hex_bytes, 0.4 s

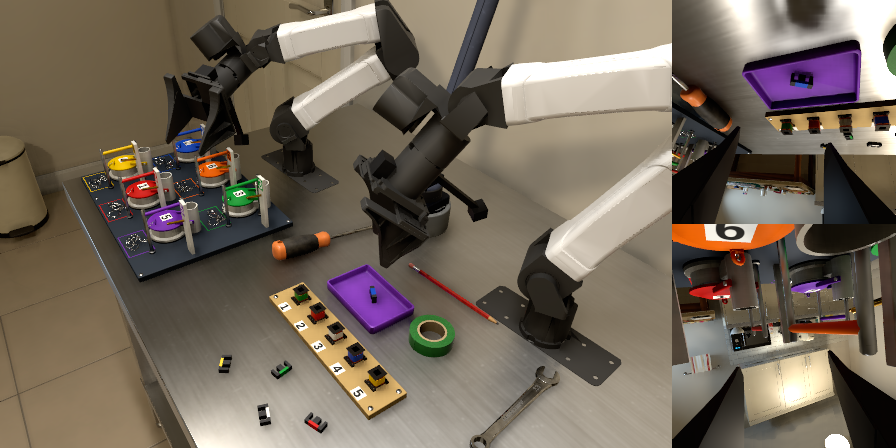R -269 446 888, -48 32 -82, 87 6 -49, 75. L 72 470 620, -59 81 -5, 6 -1 -100, 75. Camera 556, 0 57 82, 100 -1 0

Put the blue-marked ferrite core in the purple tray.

8008008008008008000008938426F27B289380D01F
